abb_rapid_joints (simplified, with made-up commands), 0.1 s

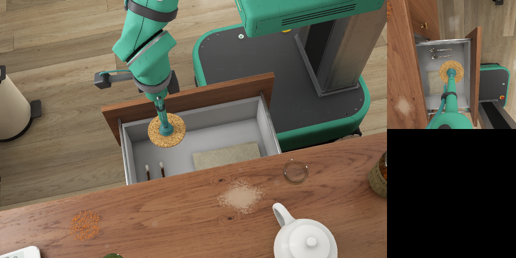R joints -44 18 33 95 -10 39 29, 412 339 186, 0 0 -100, 8 -100 0, 0. Torso joints 446. Camera 393 800 1074, -4 -45 -89, -97 22 -7
MoveAbsJ [-44.0,18.2,32.9,94.9,-10.2,39.3,29.2], v10, fine, tool0;
g_MoveTo 0.0;
Set_torso [446.2];

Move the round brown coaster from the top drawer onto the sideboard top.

MoveAbsJ [-46.5,18.8,29.8,92.0,-12.0,46.1,29.8], v300, fine, tool0;
